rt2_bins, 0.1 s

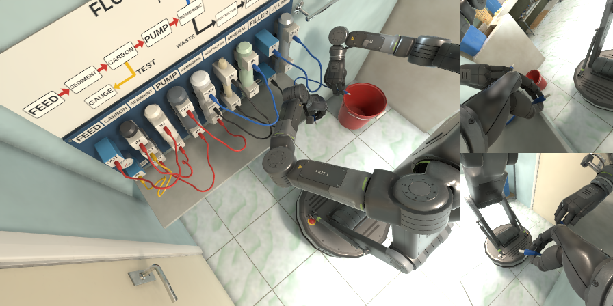R 410 -174 22, -41 -17 -90, -38 93 0, 7, tips 15 35 124, 24 58 126, 6 57 125, -10 43 55, -22 42 51. L 403 -1 7, 0 0 -100, 39 92 0, 10, tips 15 -35 124, 24 -59 125, 6 -59 125, -10 -41 64, -21 -39 58. Base. Camera 151 533 972, 35 -15 -92, -63 -77 -11

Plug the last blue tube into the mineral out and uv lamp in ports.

0 128 128 128 128 128 128 255 128 128 128 128 128 128 128 128 128 128 128 128 128 128 128 127 127 132 128 128 132 255 128 128 128 128 129 127 128 129 128 128 128 127 128 127 127 128 128 128
